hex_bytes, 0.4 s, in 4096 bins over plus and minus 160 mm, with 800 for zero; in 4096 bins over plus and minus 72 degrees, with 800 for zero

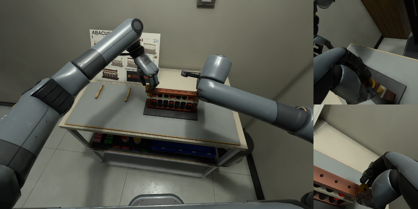R 192 450 435, 0 100 0, 32 0 95, 22, tips 16 27 124, 25 64 124, 6 66 125, -14 43 56. L -43 448 465, -1 100 0, -80 -1 60, 21, tips 18 -28 124, 25 -67 125, 6 -66 125, -14 -43 56. Camera 633, 0 79 62, 100 0 0

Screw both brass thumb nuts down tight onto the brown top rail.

7FC7E47FE8047F938BB2C8057D27F680D8348018008198008007DE85D8037FB8008017F436BB017F582B8008027C78038007DC7FF800815851
